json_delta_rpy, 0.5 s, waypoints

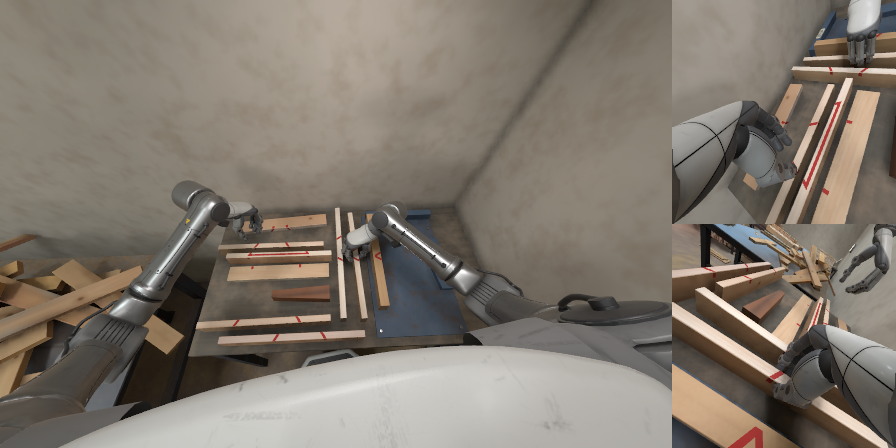R 494 -155 46, -9 1 -100, 6 100 1, 15, tips 16 34 134, 26 65 135, 7 65 135, -11 64 132. L 589 197 163, -20 7 -98, -70 69 19, 27, tips 15 -29 134, 25 -72 135, 7 -73 136, -11 -73 131. Base. Head -10 54. Camera 127 -13 803, 57 -10 -82, -18 -98 0

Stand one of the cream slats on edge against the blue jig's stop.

{"right": {"position": {"x": 0.0, "y": 0.0, "z": 31.2}, "rotation": {"roll": -0.6, "pitch": -0.3, "yaw": 0.0}, "grip": 0.00, "thumb": {"thumb_x": 3.8, "thumb_y": 35.1, "thumb_z": -15.8}, "index": {"index_x": -3.9, "index_y": -20.0, "index_z": -7.9}, "middle": {"middle_x": -0.2, "middle_y": -7.7, "middle_z": -3.7}, "ring": {"ring_x": 0.0, "ring_y": -6.1, "ring_z": -1.8}}, "left": {"position": {"x": -0.1, "y": -0.1, "z": 0.1}, "grip": 0.27, "thumb": {"thumb_x": 0.3, "thumb_y": 0.3, "thumb_z": 0.1}, "index": {"index_x": 0.0, "index_y": -0.1, "index_z": 0.0}, "middle": {"middle_x": 0.0, "middle_y": -0.1, "middle_z": 0.1}, "ring": {"ring_x": 0.0, "ring_y": 0.1, "ring_z": 0.0}}}
